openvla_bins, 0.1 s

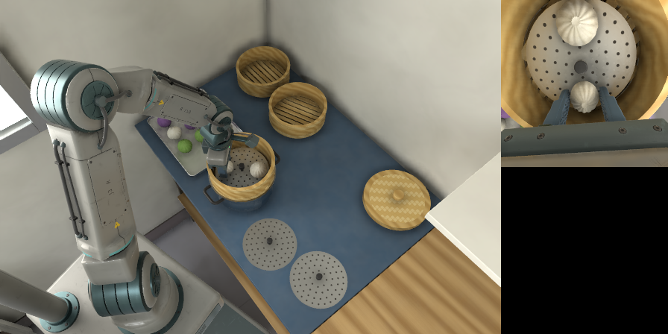R -69 -3 1090, 6 51 86, -15 86 -50, 43. Camera 1042, -5 -51 -86

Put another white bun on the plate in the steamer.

127 128 128 127 128 129 125
